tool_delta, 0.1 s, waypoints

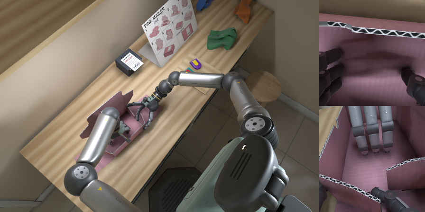R -61 1145 423, -63 41 -66, -70 6 71, 126, tips 0 -65 147, 23 99 132, 0 101 130, -23 4 144. L -163 1160 332, 0 100 1, -68 1 -73, 78, tips 0 50 145, 23 -48 146, 0 -46 146, -23 -49 147. Base. Camera 1999, 5 91 40, 100 -5 0

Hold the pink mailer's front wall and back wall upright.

R495505505499500501500t500509499i500494504m500500500r500500500 L504500514501501502499t500495501i500502501m500496501r500497500 B500500500
